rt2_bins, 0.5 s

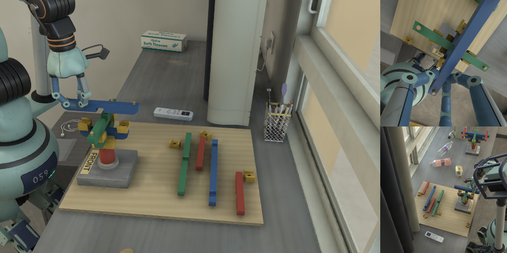R 238 -2 1037, 5 6 -100, 33 -94 -4, 11, tips 0 -18 145, 5 10 141, -5 10 141. Base. Camera 801 -591 1466, -33 77 -54, 91 41 3

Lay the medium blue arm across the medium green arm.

0 130 129 113 129 129 128 223 128 128 128 128 128 128 128 128 128 128 128 128
